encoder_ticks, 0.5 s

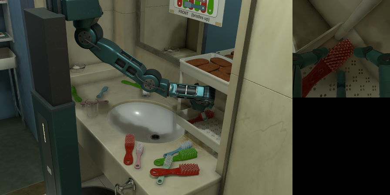R joints 49 50 39 50 -110 16, 569 -305 95, 65 17 -74, 30 -95 4, 56, tips 0 -37 152, 31 18 152, -32 18 153. Torso joints 665. Base. Camera -583 -1216 855, 57 70 -43, 78 -63 3
2604,2621,2488,2619,793,2232,56,0,-37,152,31,18,152,-32,18,153,665,0,0,2048

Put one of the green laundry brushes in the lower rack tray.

2613,2604,2527,2646,783,2230,56,0,-37,152,32,18,152,-32,18,152,665,0,0,2048
